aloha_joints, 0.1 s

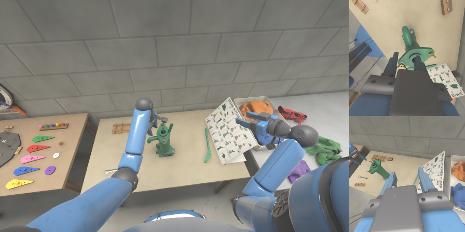R joints 48 7 130 57 -101 -41, 475 -376 509, 79 36 -50, 42 -91 0, 60. L joints -16 27 88 2 -112 75, 571 64 338, 5 -5 -100, 84 -53 7, 46. Torso joints 823. Base. Camera 106 -9 1024, 63 -7 -78, -11 -99 0
[-0.283, 0.467, 1.541, 0.040, -1.946, 1.303, 0.49, 0.833, 0.129, 2.268, 1.001, -1.762, -0.724, 0.63, 0.823, 0.000, 0.000, 0.000]

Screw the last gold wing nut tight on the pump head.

[-0.282, 0.450, 1.577, 0.036, -1.944, 1.563, 0.50, 0.833, 0.129, 2.268, 1.001, -1.762, -0.724, 0.63, 0.823, 0.000, 0.000, 0.000]
